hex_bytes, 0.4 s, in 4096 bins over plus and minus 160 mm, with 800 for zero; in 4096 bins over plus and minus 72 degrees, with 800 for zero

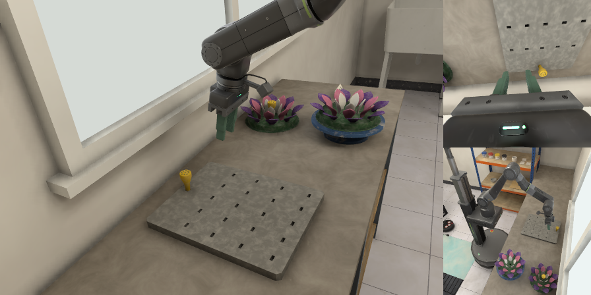R -23 384 747, -17 98 11, -51 0 -86, 36. Base. Camera 547, -4 50 87, 100 8 0

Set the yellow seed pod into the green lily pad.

5C1BC4A087FE7FD7F2AC6800800800
